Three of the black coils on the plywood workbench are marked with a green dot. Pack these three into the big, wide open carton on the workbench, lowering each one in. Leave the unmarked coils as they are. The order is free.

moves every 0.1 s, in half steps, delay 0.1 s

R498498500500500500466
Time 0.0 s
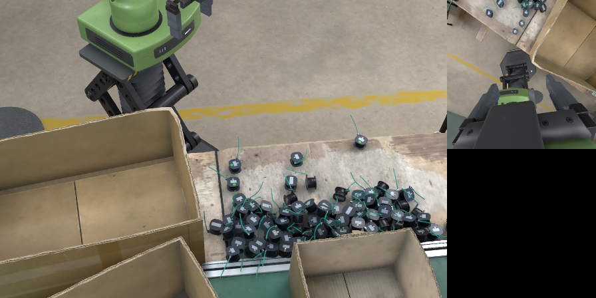C551 R480732527500600500437500423094e445665581

R502508498500502500500
R505526495500504500500
R515552491500508498500
R524578486500514498500
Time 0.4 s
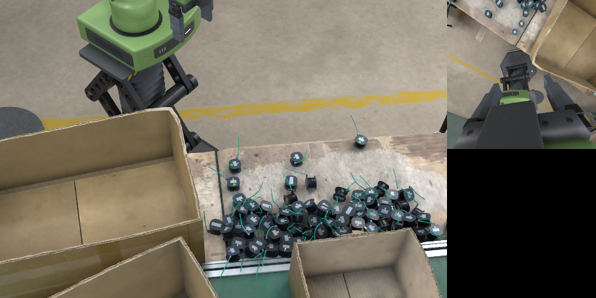C551 R482738526500600500434500425071e447666579

R529594481498518498500
R531600480498522498500
R529602481498526498500
R529602481498528498500
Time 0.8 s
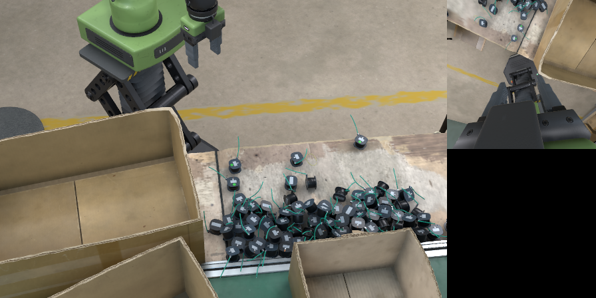C551 R489760522501600499423500436060e455670569

R529602483498528498500
R529602483497528496500
R529600483495528497500
R527600481496528499500
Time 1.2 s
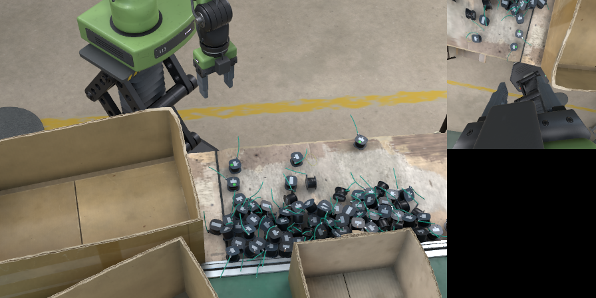C551 R496785517501600497410500456060e465680557

R527602481496526499500
R527604483498524498500
R525604483498520498500
R525602483498516498500
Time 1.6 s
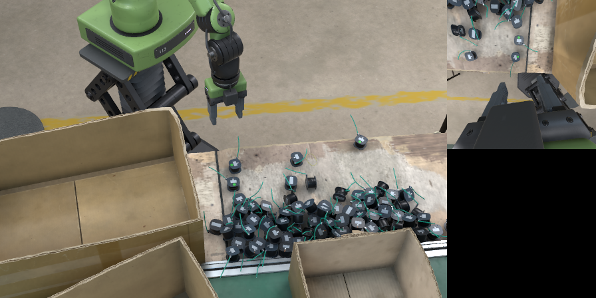C551 R502808513501600496404499471060e475694545

R522600486498510498500
R518596489
R513576492498502498500
R507550495
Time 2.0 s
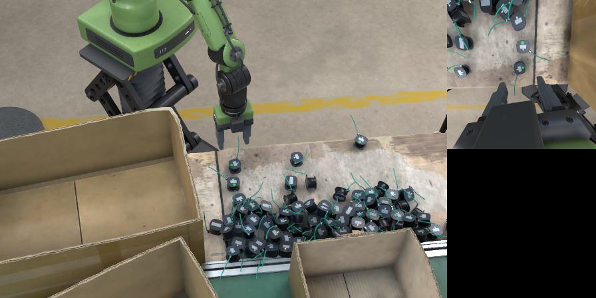C551 R506826511501600495403500475060e482711538

R502526498
hold
hold
hold
hold
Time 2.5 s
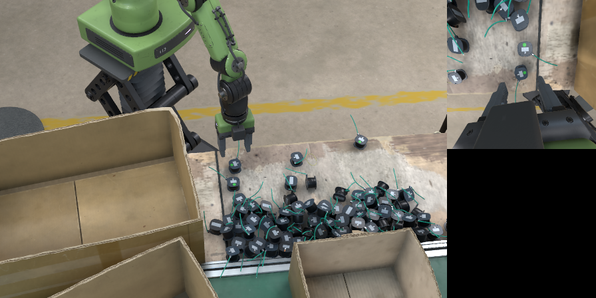C551 R506829511501600495403500475060e483714538

hold
R498496500
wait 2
R498500502
R498512500
R498528500
R500548498
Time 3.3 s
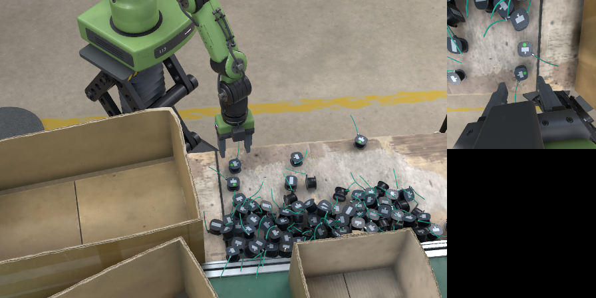C551 R506833511501600495403500475060e484716537

R502560498
R500558498
R500546498
R498530500
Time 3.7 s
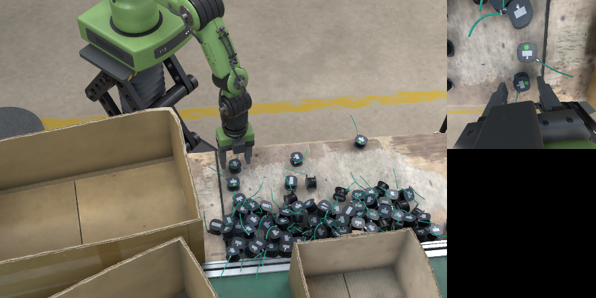C551 R507845510501600495403500475060e486727534

R498518500
R498508500
hold
hold
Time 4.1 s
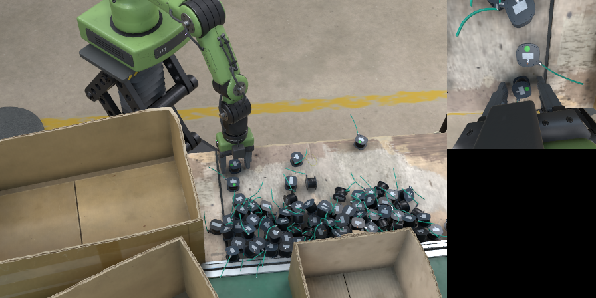C551 R506847511501600495403500475060e486730534

hold
R498496500500498500460
R498496500500498500460
R500498500500500500460
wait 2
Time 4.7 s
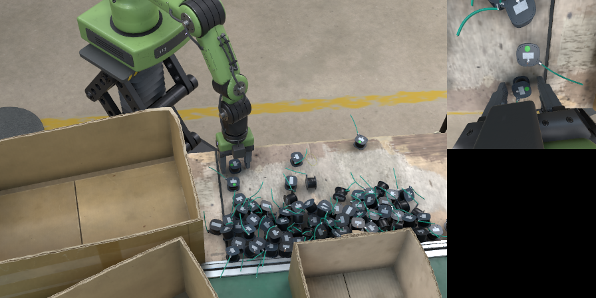C551 R507847510501600495403500474056e486730534

R498496500500500498460
R498496500500500498465
R498498500500500500500
R498490502
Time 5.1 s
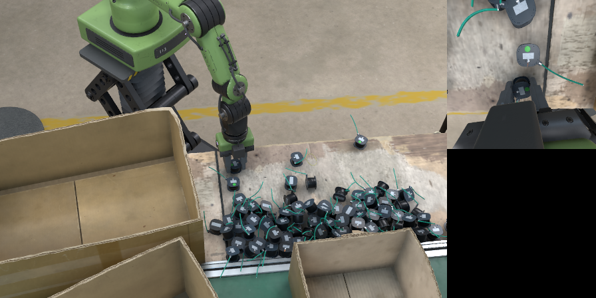C551 R507847510502600495403500474032e486730534

R498474502
R498450500
R498428500
R498426500
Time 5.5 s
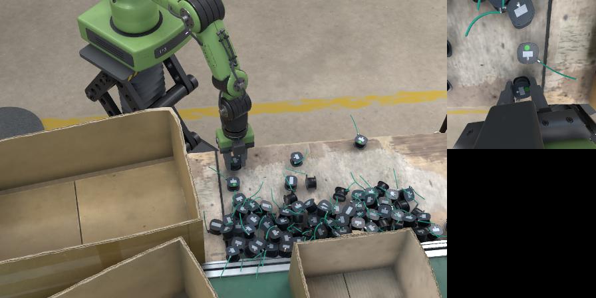C551 R507840510502600495403500474032e485721535

R498442500
R498466502
R498484500
hold
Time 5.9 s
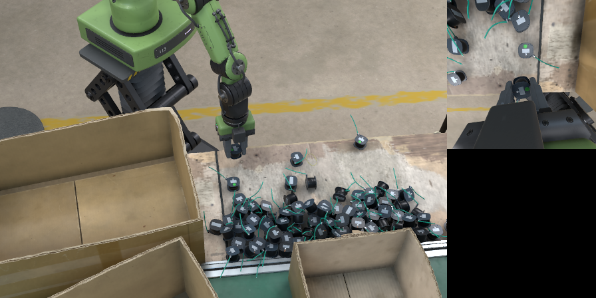C551 R507830511501600495403500474032e483715537

R498498500
hold
hold
R498478500
R496456501
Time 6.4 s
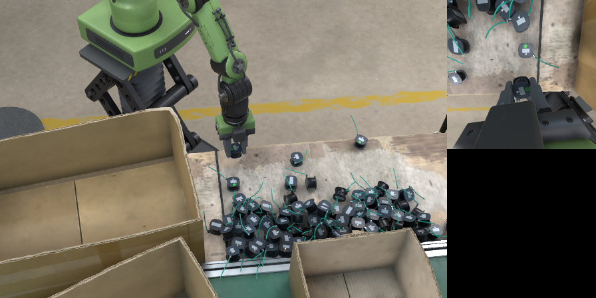C551 R507830510501600495403500474032e483713538

R489428498
R482406493
R473396487
R464398482
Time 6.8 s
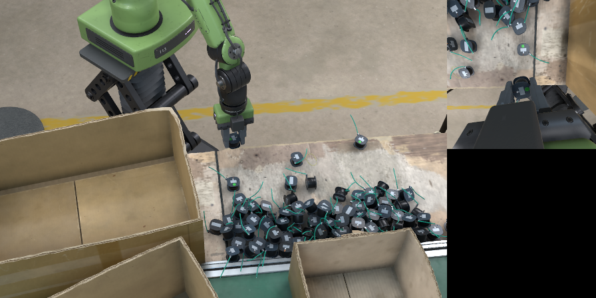C551 R503810509502600495403500474032e477700542

R453404476
R442410472
R431418468
R424428463
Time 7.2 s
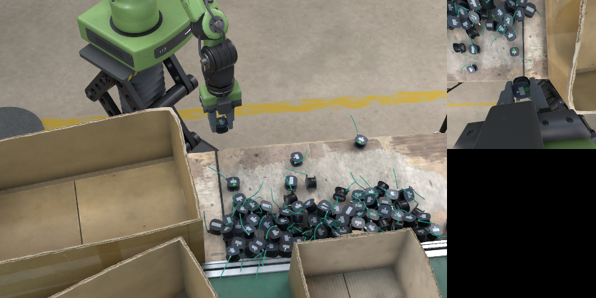C551 R494793504502600495403500474032e466688546

R417446458
R410462453
R406486452
R404508452
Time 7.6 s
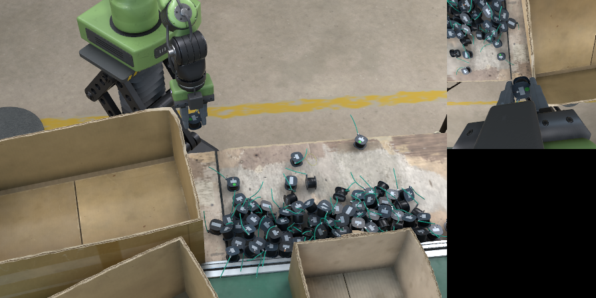C551 R476783494501600495403500474032e456685545

R411534455
R420554460
R431572466
R442584472
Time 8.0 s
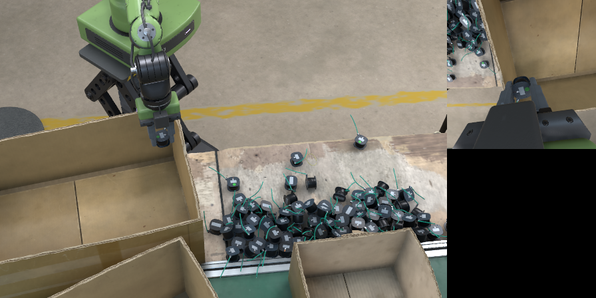C551 R456794484501600495403500474032e450693535

R455592478
R465598484
R474602489
R481602493
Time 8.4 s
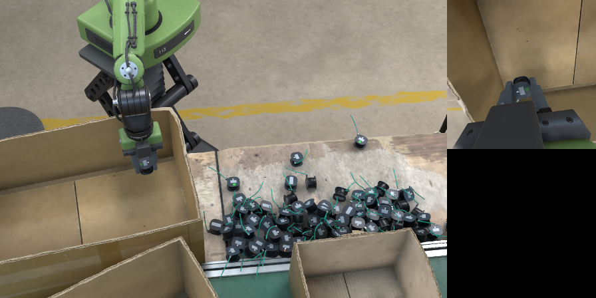C551 R448813480501600495403500474032e447708524

R485598497
R491590497
R496576499
R498560500
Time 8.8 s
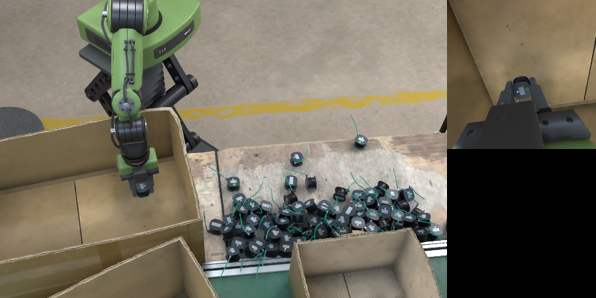C551 R446836478501600495403500474032e446724518

R498538502
R498522502
R500508500
R500502502
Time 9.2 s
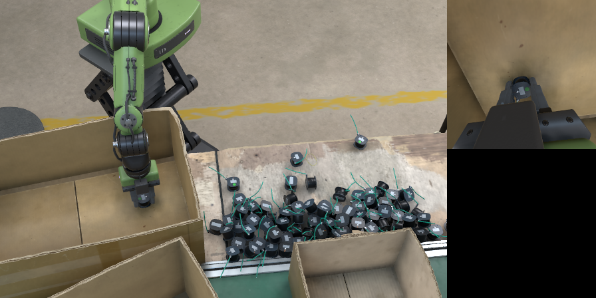C551 R445842478501600495403500474032e445729517

hold
hold
R500500502502500500527
hold
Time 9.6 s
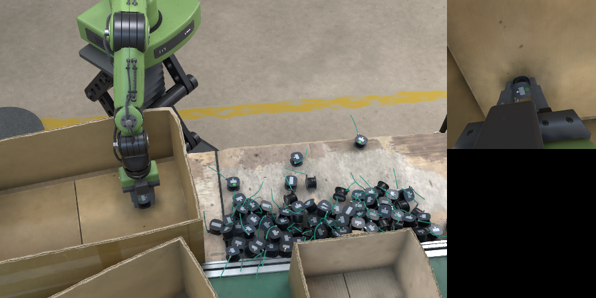C551 R445842478501600495403500475032e446729517

hold
hold
hold
hold
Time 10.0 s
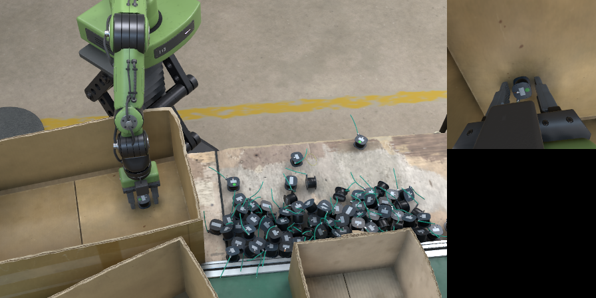C551 R446843478501600495403500475059e445730517

hold
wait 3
R501496504
hold
hold
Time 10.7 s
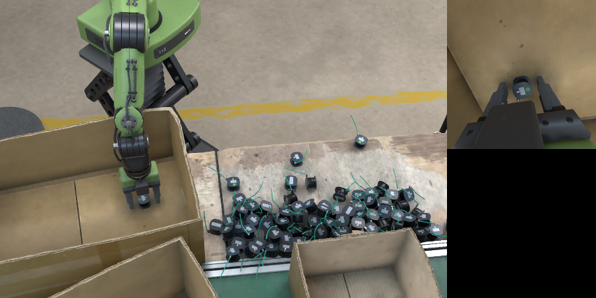C551 R446842478501600495403500475059e446729517

hold
R498480502
R500456502
R502426502
R505404505
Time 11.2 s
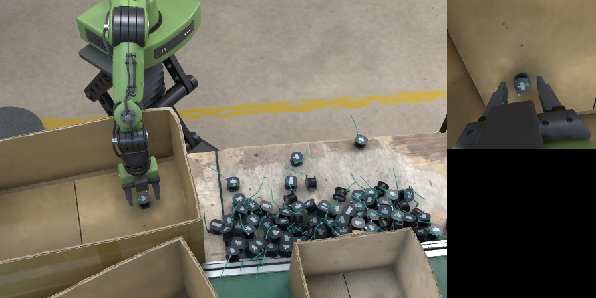C551 R446831478501600495403500475059e446722519

R509392504500498500500
R515388505500494500500
R522390508500492500500
R528392511500490500500
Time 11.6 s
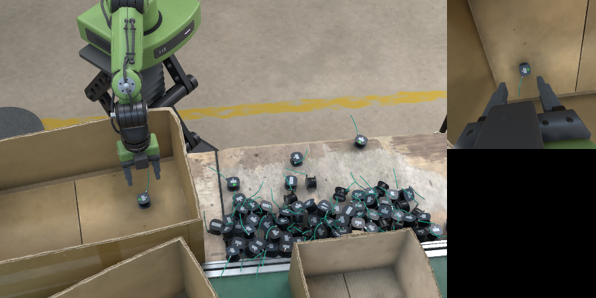C551 R449811479502600495404500471059e447704526

R537396512502488500500
R547400514502486500500
R560410518500486500500
R573422521500486500500
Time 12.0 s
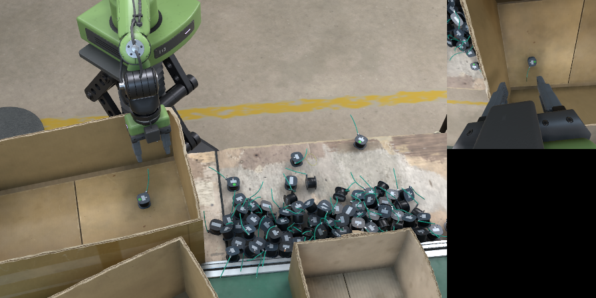C551 R459790482502600495407500462059e451692536

R586446527500486500500
R597470529500486500500
R601502529500486500500
R598528527500484500500
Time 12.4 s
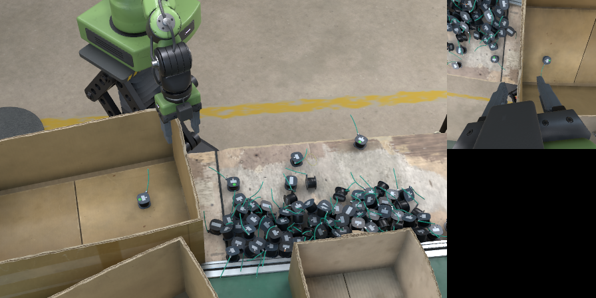C551 R482784489503600495413500451059e459689542

R588552525500486500500
R577568523500488498500
R564580519500488498500
R554590517500490498500
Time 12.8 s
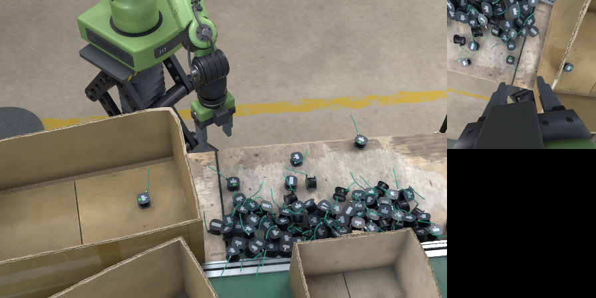C551 R497798493503600496417500444059e470698539

R543596513500492500500
R532600510
R522598508
R513588506
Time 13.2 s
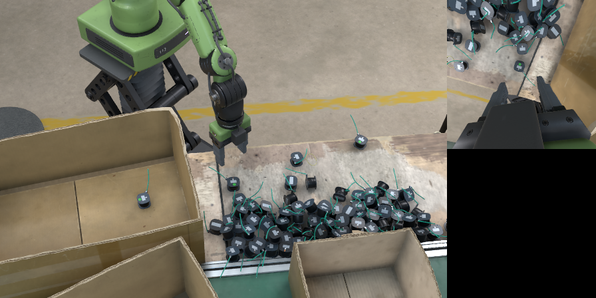C551 R505822495503600496419500441059e478713535

R504566501
R500542500
R498518500
hold
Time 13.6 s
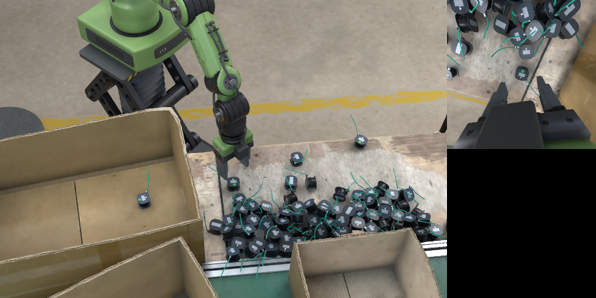C551 R506830495503600496419500441059e480721532

hold
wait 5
R498512500
R498528500
R498546500
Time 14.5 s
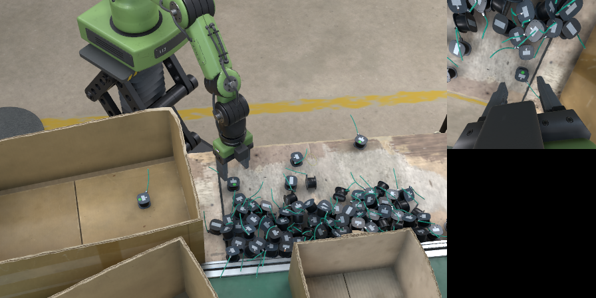C551 R506834495503600496419500441059e481724532

R498556500
R498556500
R498546500
R498530502
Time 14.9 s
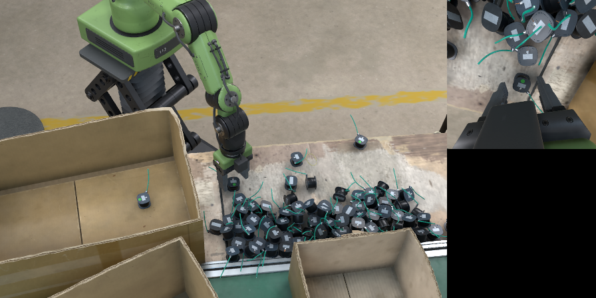C551 R505846495503600496419500441059e482734530

R498516502
R500506500
hold
hold
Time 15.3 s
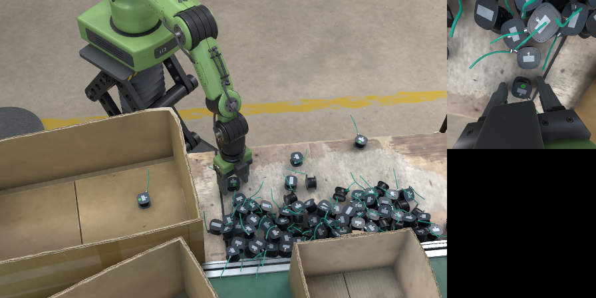C551 R505847495503600496419500441059e482736530

R498496502500498500500
hold
hold
R498498500500500498460
R498498500500500498460
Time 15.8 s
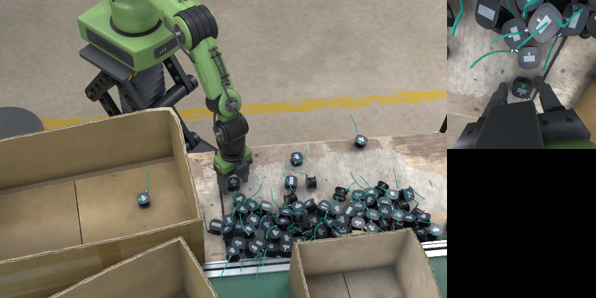C551 R506847495503600496420500440059e482736530

R498498500500500500460
hold
R498498502500500500460
R498498500500500500463
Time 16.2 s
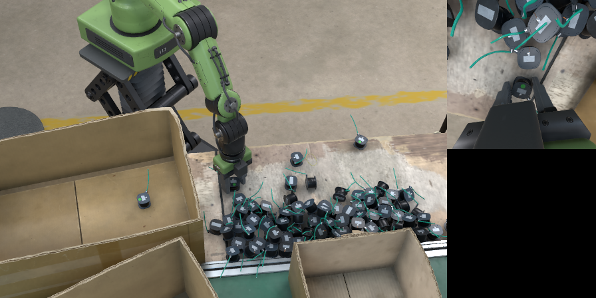C551 R505847495503600496420500440037e482736530

R498494500
R498482500
R498464500
R500438502
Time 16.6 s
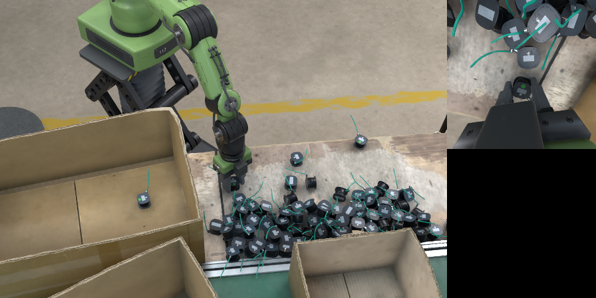C551 R505844495503600496420500440036e482733530

R498422502
R498432502
R498452500
R498476500
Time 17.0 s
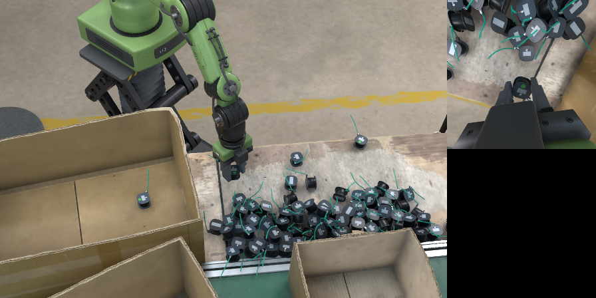C551 R505831495503600496420500440036e480722532

hold
hold
hold
hold
R498476500
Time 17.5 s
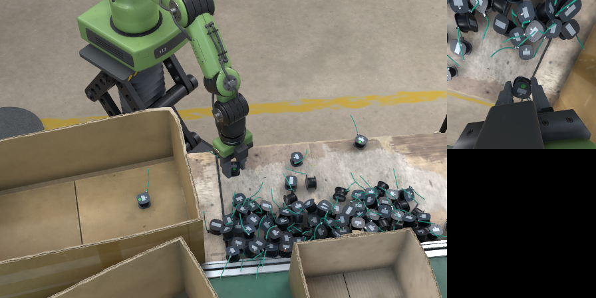C551 R505830495503600496420500440036e480721532

R498452500498500500500
R494422499
R487400498
R477390496
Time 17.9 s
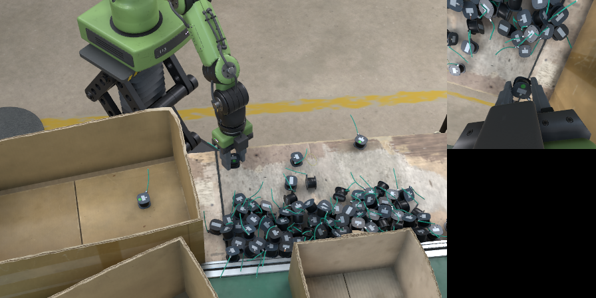C551 R504815494503600495420500440036e478710536

R468390494
R457394487
R444402484
R425418479
